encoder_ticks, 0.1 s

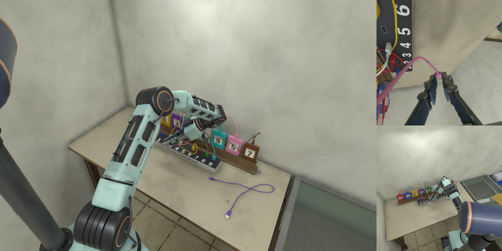R joints -29 57 -31 78 62 96 33, 477 271 139, -50 59 -64, -77 -64 1, 15. Torso joints 347. Base. Camera -33 -328 865, 57 53 -62, 70 -71 3
1718,2691,1693,2931,2756,3144,2422,15,347,0,0,2048

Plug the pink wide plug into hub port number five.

1689,2683,1669,2879,2698,3141,2431,0,347,0,0,2048
